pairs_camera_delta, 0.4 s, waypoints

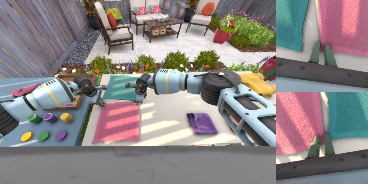R -17 74 664, -25 64 73, -1 -75 66, 14. L -246 85 655, 24 64 73, -1 75 -66, 14. Base. Head 0 52. Camera 1362, 0 -62 -78

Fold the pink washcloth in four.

R: position x=+0 y=+4 z=+1 rotation rx=-0.2 ry=+0.3 rz=-0.1 grip=-1 | L: position x=-2 y=+3 z=+0 rotation rx=-0.1 ry=-0.1 rz=+0.1 grip=-1 | base forward=+0 left=+0 turn_left=+0.0 | head pan=+0.1 tilt=+0.0
